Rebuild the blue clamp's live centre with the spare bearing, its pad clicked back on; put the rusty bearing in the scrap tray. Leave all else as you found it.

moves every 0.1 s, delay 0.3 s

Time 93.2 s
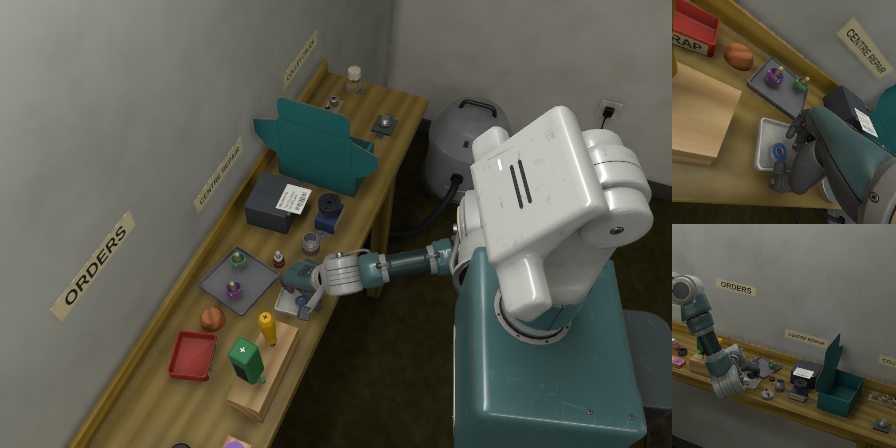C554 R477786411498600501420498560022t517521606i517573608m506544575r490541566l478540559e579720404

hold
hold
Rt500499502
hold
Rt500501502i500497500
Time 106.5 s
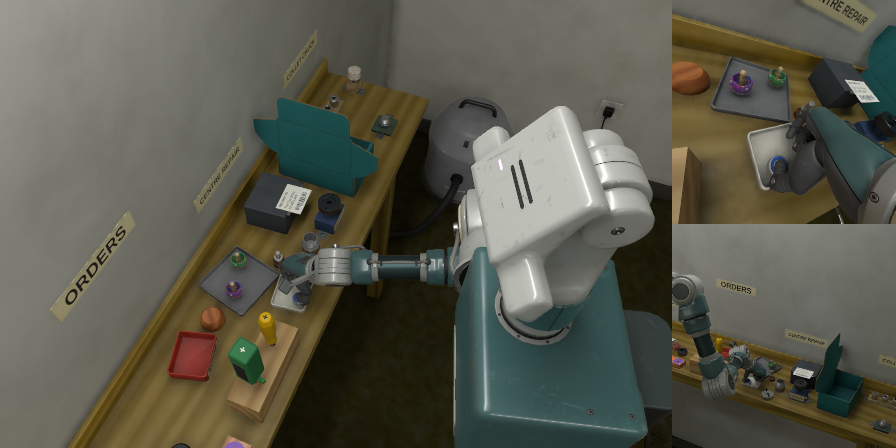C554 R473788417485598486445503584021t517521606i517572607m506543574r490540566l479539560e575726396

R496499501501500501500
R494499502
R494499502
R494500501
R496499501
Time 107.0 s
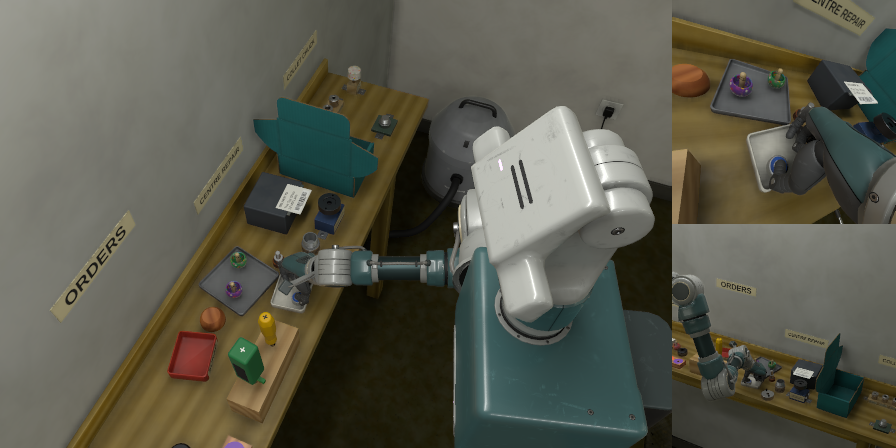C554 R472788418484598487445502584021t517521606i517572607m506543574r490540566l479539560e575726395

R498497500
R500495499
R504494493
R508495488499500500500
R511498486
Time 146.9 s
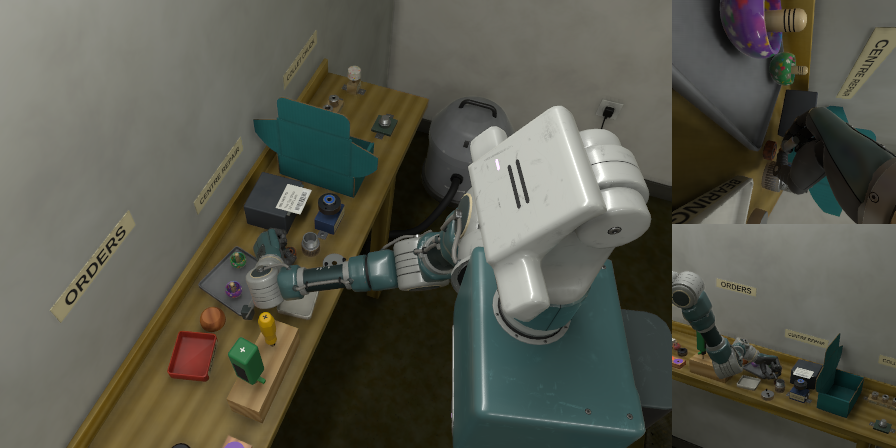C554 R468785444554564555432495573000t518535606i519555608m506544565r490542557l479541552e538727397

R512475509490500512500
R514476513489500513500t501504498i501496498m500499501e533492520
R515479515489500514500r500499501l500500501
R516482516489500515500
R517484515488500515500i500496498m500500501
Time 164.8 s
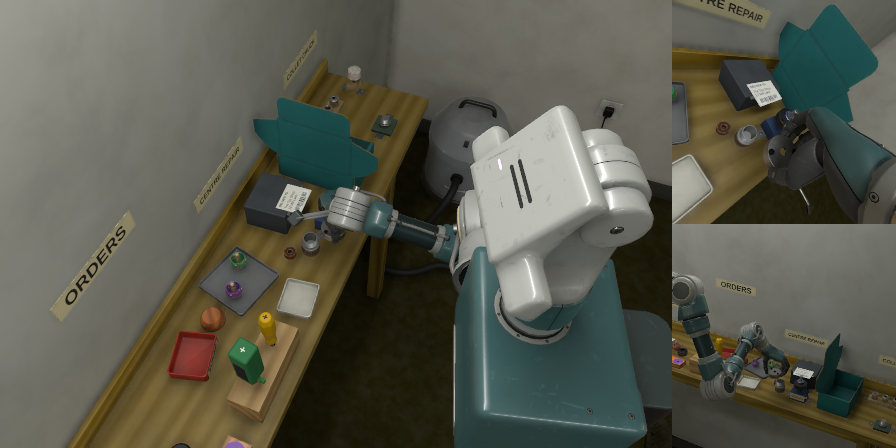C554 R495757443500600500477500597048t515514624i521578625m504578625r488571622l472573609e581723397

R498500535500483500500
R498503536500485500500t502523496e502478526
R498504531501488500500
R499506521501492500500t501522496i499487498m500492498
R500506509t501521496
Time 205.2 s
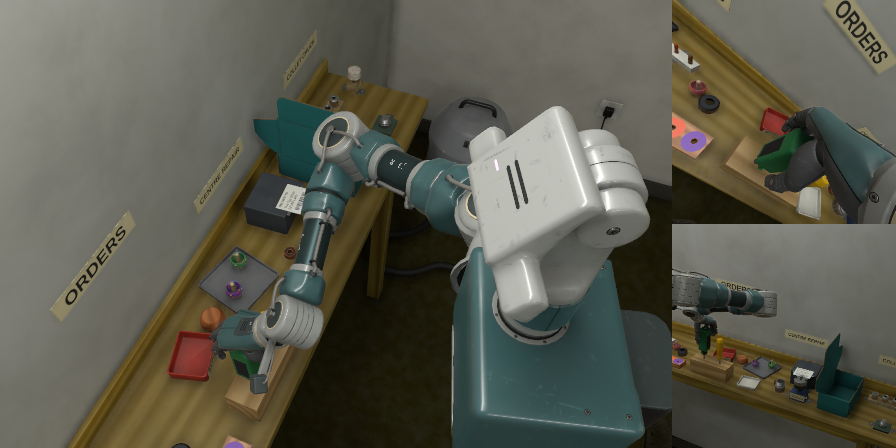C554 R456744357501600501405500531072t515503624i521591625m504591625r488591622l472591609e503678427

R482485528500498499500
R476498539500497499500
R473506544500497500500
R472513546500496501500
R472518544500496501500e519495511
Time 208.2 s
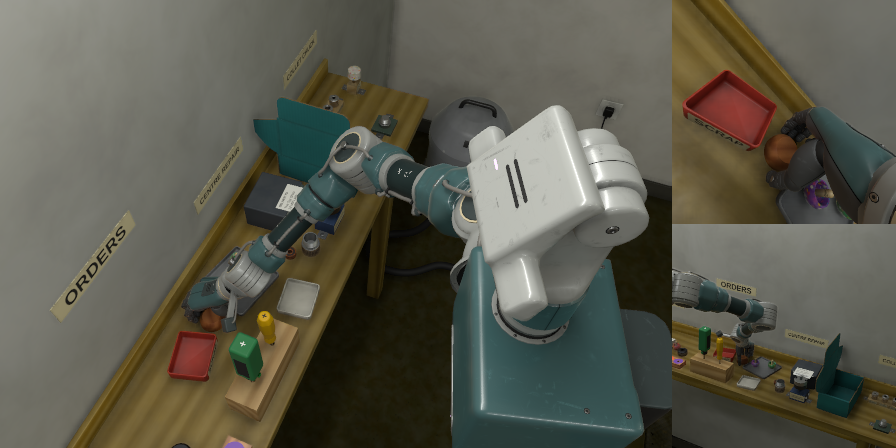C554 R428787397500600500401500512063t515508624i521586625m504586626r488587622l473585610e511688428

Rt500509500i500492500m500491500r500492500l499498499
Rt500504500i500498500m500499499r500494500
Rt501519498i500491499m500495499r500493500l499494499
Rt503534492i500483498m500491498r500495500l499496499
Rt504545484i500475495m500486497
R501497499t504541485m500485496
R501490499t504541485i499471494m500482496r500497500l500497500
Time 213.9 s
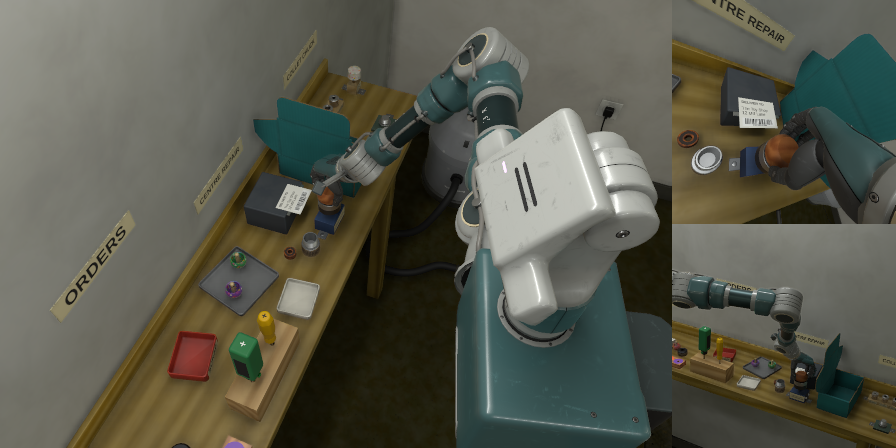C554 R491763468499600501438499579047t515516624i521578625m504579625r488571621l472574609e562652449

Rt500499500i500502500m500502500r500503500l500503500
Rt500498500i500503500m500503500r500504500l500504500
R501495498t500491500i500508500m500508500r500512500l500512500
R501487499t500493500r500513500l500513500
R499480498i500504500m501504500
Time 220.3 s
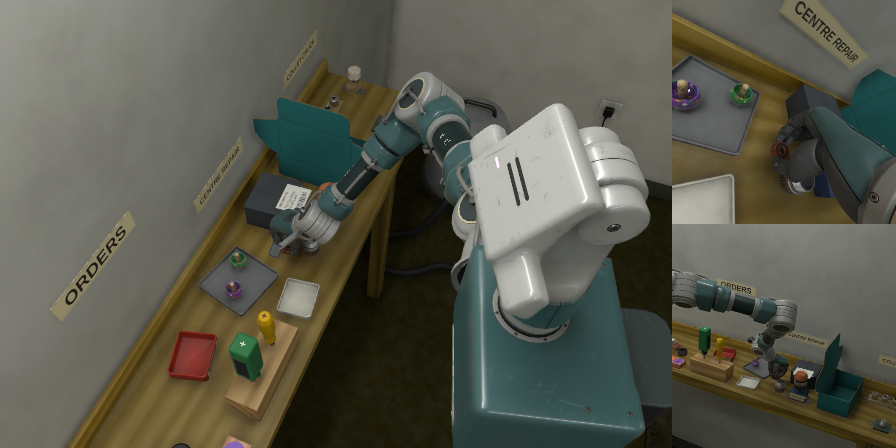C554 R468781441501600500432501574022t515530624i524565625m506568625r490540561l479539555e539672445

R480484472499480497500r500501498e490494500
R480489471499480498500t502520494l500501499e488497499
R482491472498480498500r500501499l500501499
R483493473498480498500t501515496i499492498m501491497
R482495473499480498500t501513496i499493498m501492497r499501499
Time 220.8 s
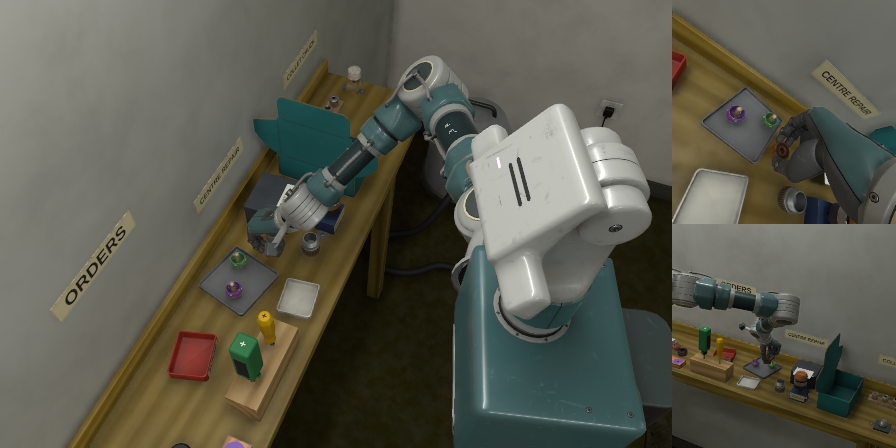C554 R459765428506600499410506543021t515530624i523565625m505567625r490541557l478541552e540665447

R482497473499480498500r499501499
R482498473498480497500t501513496i499494498m500493497
R482498474499480497500r500502499
R482497474499480498500t501515496m500492497
R483497473499480498500t501516495i499493498e473496491
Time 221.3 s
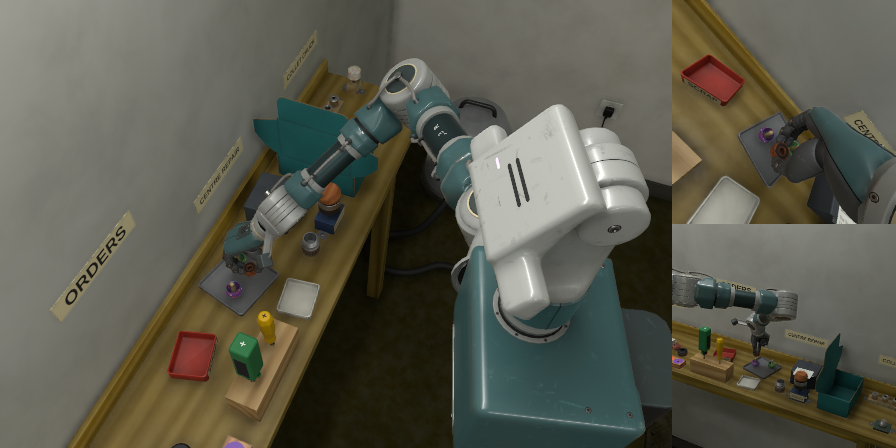C554 R449763414510600499401510507022t515529624i523565625m506567625r490542556l478542551e532665445

R483497473499480498500t501517495m500491497e470494489
R482498473499480498500t501519495i499492498m499490497
R482499473499480498500t501517495m499491497
R481500472499480498500
R481501470499480497500t501515495i499493498
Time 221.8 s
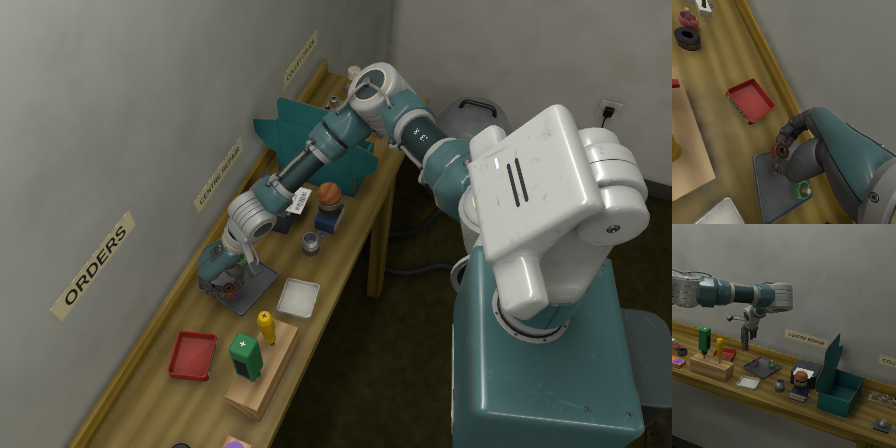C554 R441762402514599501404513475022t515529624i523565625m507567625r490543556l478542551e519664441

R480503468499480497500t501516495
R479507467499480498500t501515496
R479514468499480498500t501517495i499492498
R481521470499482498500t502519494i499491497m500489496
R487523478499486499500t502520493i499490497
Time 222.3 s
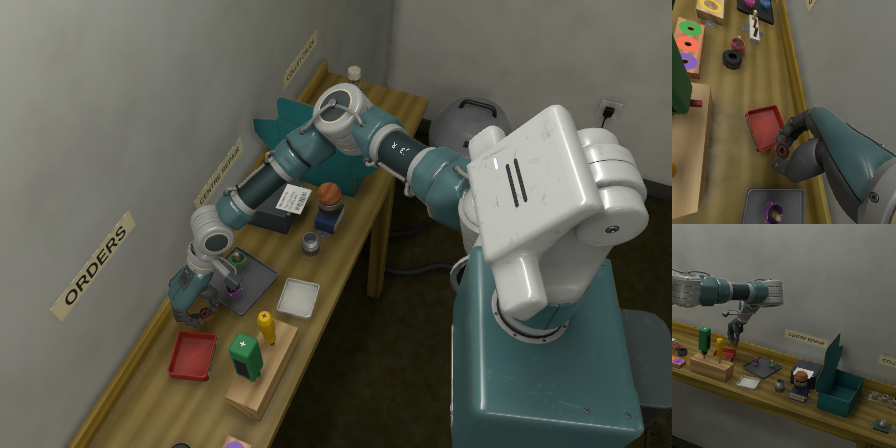C554 R429763386518598505422517440022t515529624i524565625m506567625r490543556l478542551e504667432

R495521488499491499500
R500513496500495500500i498491498
Rt501518495i498492498m500490496
Rt501513496i498494498m500492497
Rt501513497i499494498
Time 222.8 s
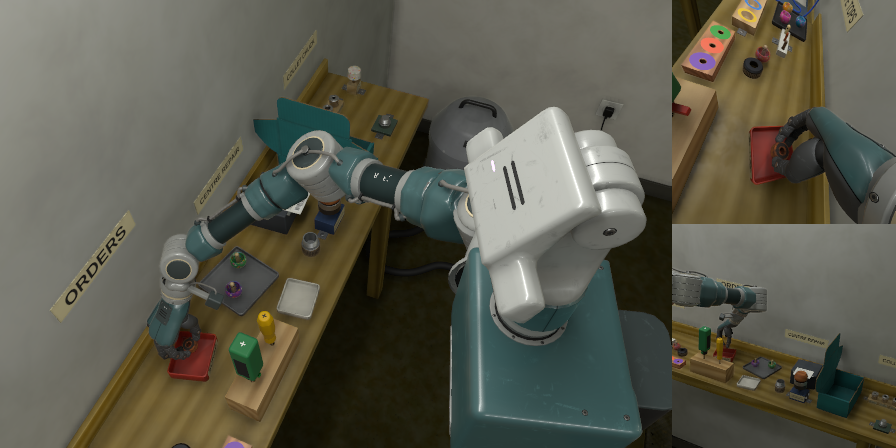C554 R422774375519598507440517422021t515529624i524564625m506567625r490543556l478542551e493680417

Rt501512497m500493498
R502502499499499501500t501513496m500493497
R503506499498497503500
R504510500496496506500
R504512500494494507500t501516495i499493498m500492497
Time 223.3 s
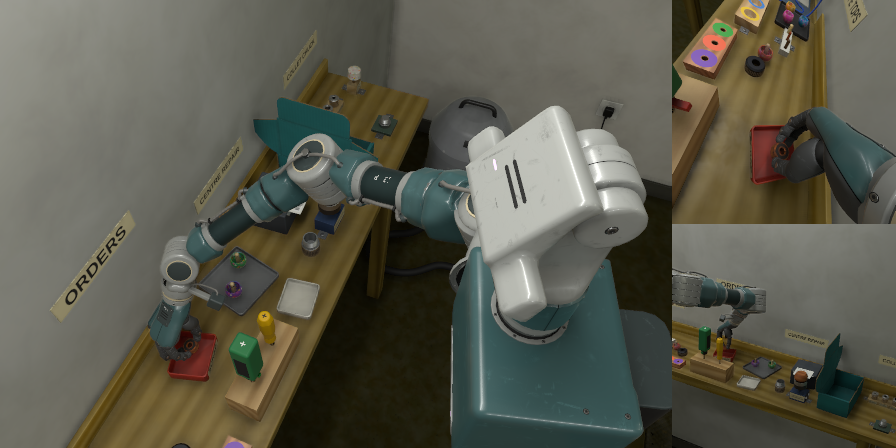C554 R422774375518598507441517421022t515529624i524564625m506567625r490543556l478542551e493681416

R504518500495495506500t501517495m500491497
R503523499e500518487
R502520498
R501513498
R501506499
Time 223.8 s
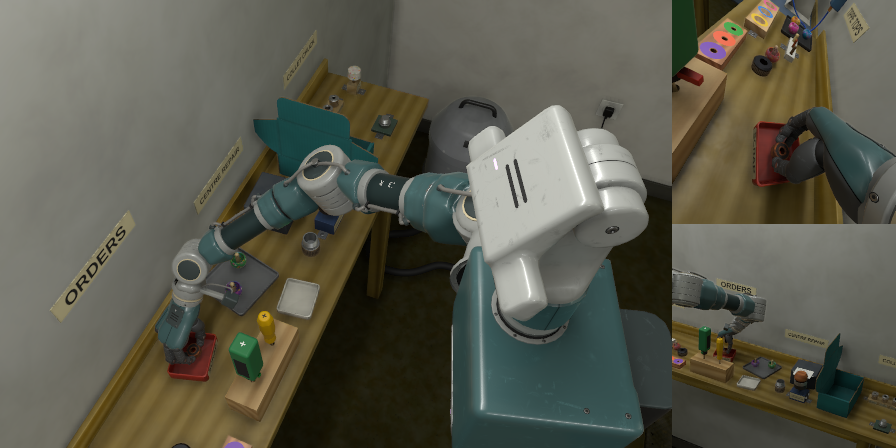C554 R423782376509600500446505416022t515529624i524564625m506567625r490543556l478542551e497688416

R502503499t502520494i499492498m500490497
Rt502523492i498491497
Rt503525491i498489497m500488496
Rt502522493i498491498m500490497
R502501499t501509498i500496499m500496499
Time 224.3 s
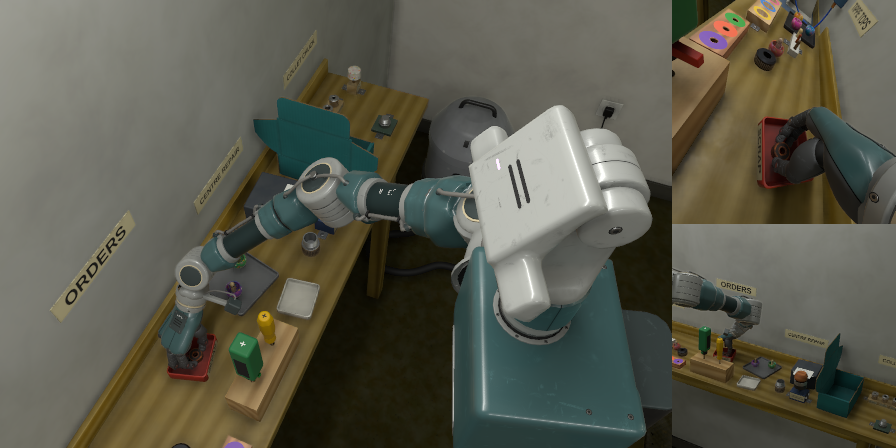C554 R423786375508600500446504416021t515529624i524564625m506566624r490543556l478542551e496691412

R502500499t500499500i500501500m500501500
Ri500502500
Rt500499500i500502500m500502500
Rt500499500i500503500m500503500
R502498499t500496500i500505500m500505501
R501492499t500494500i500506500m500506501r500499502l500499501
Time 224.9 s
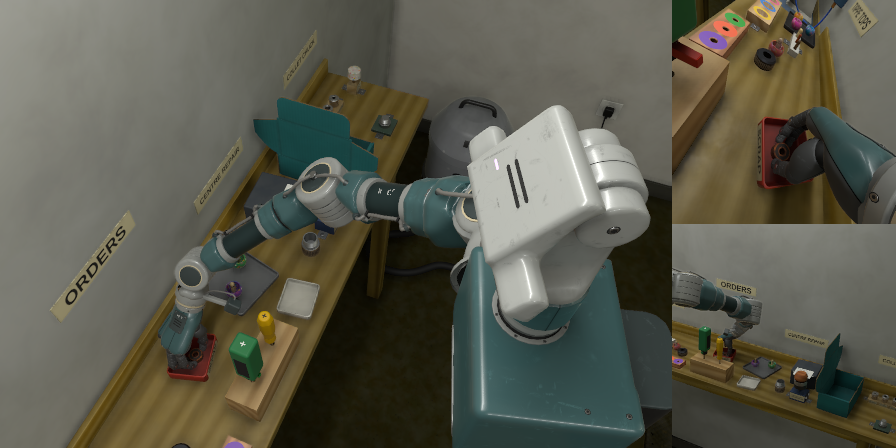C554 R423786375508600500446505416025t515526624i524565625m506567624r490543556l478542551e496691412

R501483499t500496500m500504501r500498506l501498505
R501471499m500501500r500498504l500499504
R501461499r500498507l500499503
R501455498i500501500l501498503e502472520
R501455498r500499505e501472517
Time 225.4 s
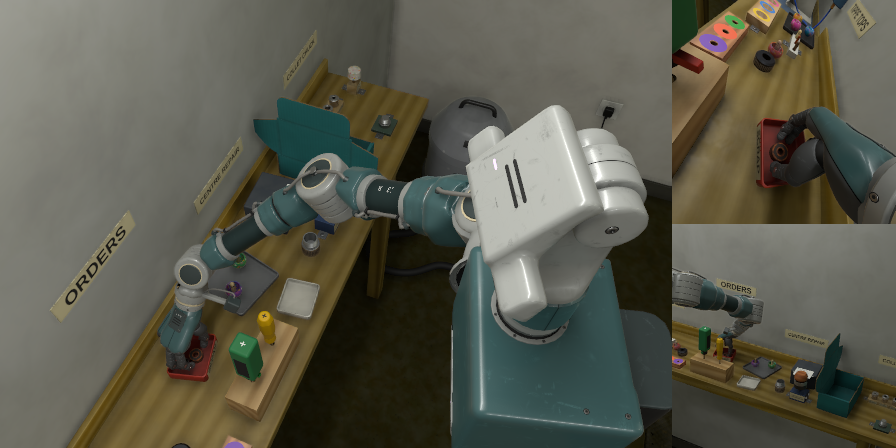C554 R423783375509600500446505416036t515521624i524571625m506573625r490542558l478540552e496689414

R501464498r500500502l501499502e501478512
R501474498l500500501
R501486498l500501501
hold
R501499499l500501501
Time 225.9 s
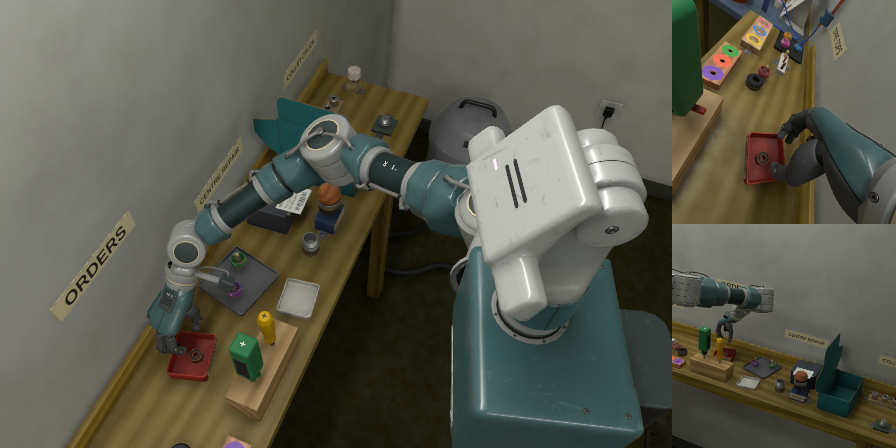C554 R423763375508600501446505416037t515521624i524573625m506573625r490540566l479538558e498676424

hold
Rl500500501
hold
hold
hold
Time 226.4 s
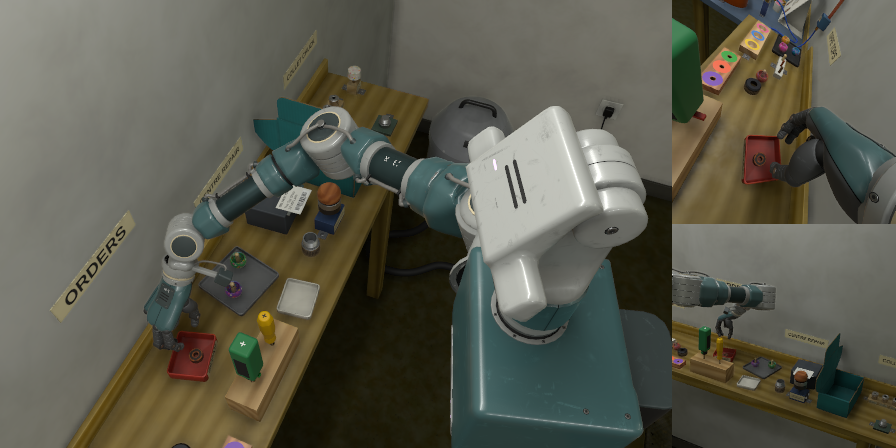C554 R423759375509600501446505416037t515521624i524573625m506573625r490540566l479539559e498674425

hold
hold
hold
hold
hold
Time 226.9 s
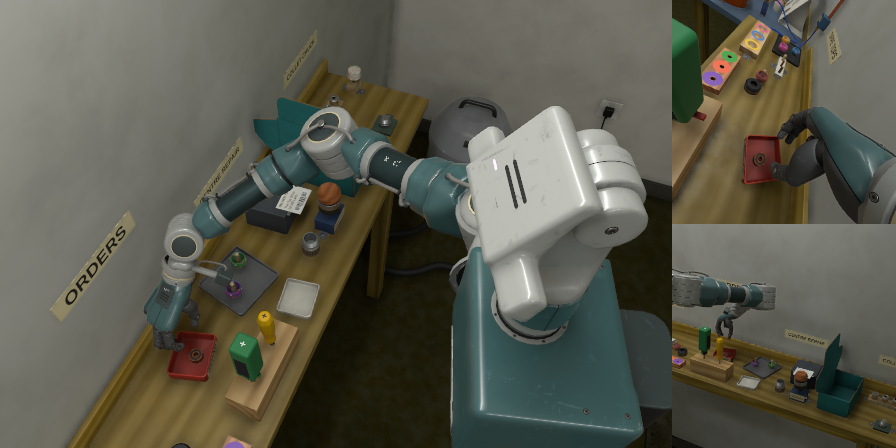C554 R423759375509600501446505416037t515521624i524573625m506573625r490540566l479539560e498674425

done
